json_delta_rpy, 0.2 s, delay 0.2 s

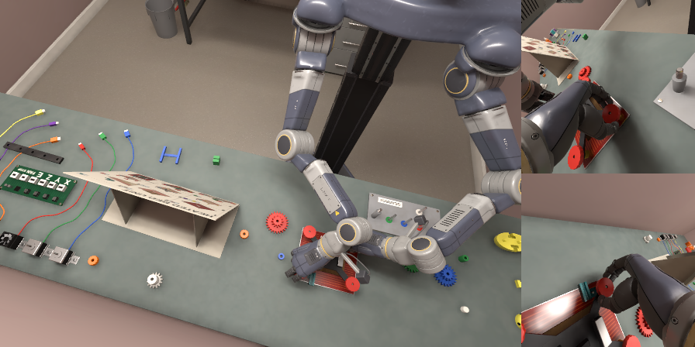R 610 -37 46, 0 0 -100, 70 -72 0, 35, tips 14 21 124, 24 71 125, 6 71 125, -10 42 56, -22 42 51. L 475 102 45, 0 0 -100, 28 96 0, 35, tips 15 -21 124, 23 -71 125, 6 -71 125, -10 -42 56, -22 -41 51. Base. Camera 789 -143 921, -45 -12 -88, -32 95 3

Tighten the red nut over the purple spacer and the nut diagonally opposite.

{"right": {"grip": 0.21}, "left": {"position": {"x": -0.4, "y": 0.0, "z": 0.3}, "grip": 0.21}}
